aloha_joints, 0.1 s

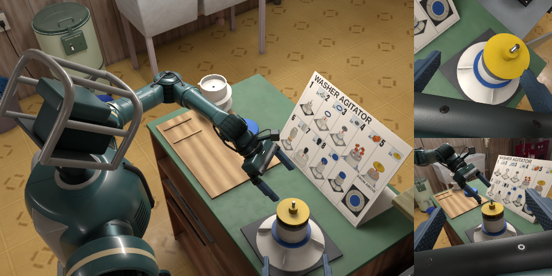R joints 9 40 25 111 -61 80 -53, 415 -276 337, 36 93 -6, 93 -36 11, 110. L joints 76 37 -78 110 -121 58 32, 520 24 211, 49 -49 -72, -70 -71 0, 110. Torso joints 455. Base. Camera 164 -701 1202, 15 69 -71, 95 -29 -8
[1.320, 0.650, -1.365, 1.919, -2.115, 1.008, 0.554, 1.00, 0.162, 0.701, 0.431, 1.938, -1.065, 1.399, -0.934, 1.00, 0.455, 0.000, 0.000, 0.000]

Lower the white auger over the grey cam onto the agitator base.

[1.319, 0.723, -1.371, 1.991, -2.210, 1.063, 0.727, 1.00, 0.164, 0.703, 0.430, 1.939, -1.065, 1.398, -0.931, 1.00, 0.454, 0.000, 0.000, 0.000]
